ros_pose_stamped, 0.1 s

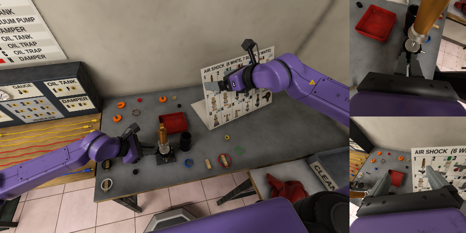R 518 -266 288, 71 34 -62, 43 -91 0, 94. L 398 16 88, 12 -69 -71, -98 -18 0, 12. Base. Camera 124 -16 651, 59 -13 -80, -22 -98 0
right_pose: {position: {x: 0.5175, y: -0.2660, z: 0.2877}, orientation: {x: -0.878, y: -0.195, z: -0.427, w: 0.097}}
right_gripper: {position: 0.0940}
left_pose: {position: {x: 0.3985, y: 0.0155, z: 0.0875}, orientation: {x: 0.711, y: -0.592, z: 0.290, w: 0.245}}
left_gripper: {position: 0.0121}
base: {forward: 0.0000, left: 0.0000, turn_left: 0.000}

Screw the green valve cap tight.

right_pose: {position: {x: 0.5170, y: -0.2662, z: 0.2885}, orientation: {x: -0.877, y: -0.195, z: -0.428, w: 0.097}}
left_pose: {position: {x: 0.3973, y: 0.0153, z: 0.0864}, orientation: {x: 0.557, y: -0.739, z: 0.226, w: 0.305}}
left_gripper: {position: 0.0001}
base: {forward: -0.0001, left: 0.0000, turn_left: -0.001}
